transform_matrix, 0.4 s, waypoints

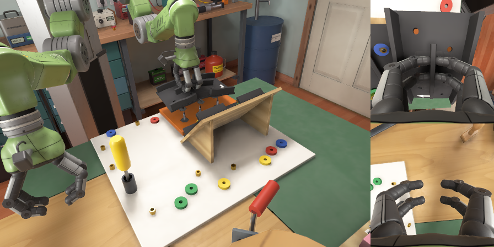R 294 -595 149, 24 -24 -94, -71 -70 0, 30, tips 18 -23 131, 18 23 130, -18 23 130, -18 -23 130. L 379 -70 118, -1 0 -100, -68 73 0, 6, tips 18 12 130, 18 -10 130, -18 -10 130, -18 12 130. Base. Camera 636 -791 529, -29 76 -59, 95 31 -7
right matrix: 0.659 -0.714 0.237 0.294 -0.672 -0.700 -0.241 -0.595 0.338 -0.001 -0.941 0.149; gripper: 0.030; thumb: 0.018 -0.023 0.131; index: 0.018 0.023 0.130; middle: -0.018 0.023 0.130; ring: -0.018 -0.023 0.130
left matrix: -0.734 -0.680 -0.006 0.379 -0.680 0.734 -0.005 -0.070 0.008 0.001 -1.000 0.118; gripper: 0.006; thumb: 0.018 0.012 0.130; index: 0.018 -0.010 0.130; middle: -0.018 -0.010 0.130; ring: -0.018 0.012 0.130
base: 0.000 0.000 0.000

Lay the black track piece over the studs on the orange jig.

right gripper: 0.031
left matrix: -0.654 -0.756 0.000 0.396 -0.756 0.654 -0.002 -0.055 0.001 -0.002 -1.000 0.098; gripper: 0.000; thumb: 0.018 -0.002 0.120; index: 0.018 0.011 0.114; middle: -0.018 0.011 0.114; ring: -0.018 -0.011 0.114
